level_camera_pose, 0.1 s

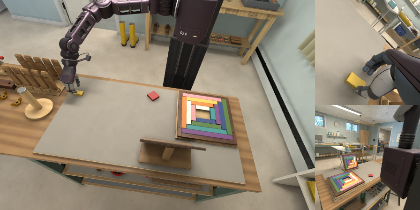R -361 606 520, 0 100 0, -13 0 -99, 31, tips 13 17 104, 20 61 105, 5 61 105, -8 34 55, -18 33 50. Base. Camera 665, 7 81 59, 100 -9 0
R410652380500600500487500401031t500500500i500500500m500500500r500500500l500500500 B500500500

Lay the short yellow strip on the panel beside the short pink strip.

R410653380500600500488500401031m500500501
